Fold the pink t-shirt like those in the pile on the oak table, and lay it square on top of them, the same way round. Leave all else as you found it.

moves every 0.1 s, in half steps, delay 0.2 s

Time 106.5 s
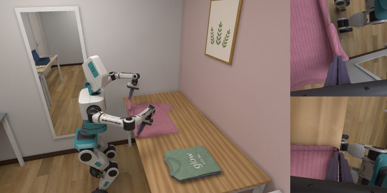C524 R476745590455589490414454480004e467679533 L451716715467594493408466479002e405659750

R467500493 L467500493 B517500500
R467500493 L467500493 B517500500
R469500493 L469500493 B517500499
R467500493 L469498493 B517500499
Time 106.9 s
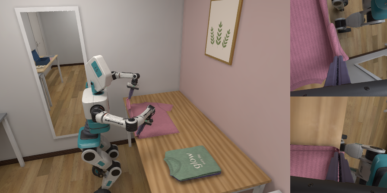C524 R476745590455589490413454481004e472679530 L451716715467594493408466479002e407660754

R467498493 L467498493 B517500500
R469500493 L467500493 B517500500
R468500495 L469500493 B516500500
R469500493 L471500493 B516500500
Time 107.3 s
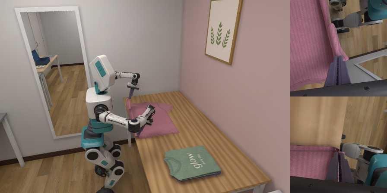C524 R476745589455589490413454481004e476680527 L452716715467594493408466479002e410662758

R471500493 L470500495 B515500500
R473500494 L470500495e479500507 B515500500
R473500494 L473500494e481496505 B514500499
R473500494 L475500494 B514500499
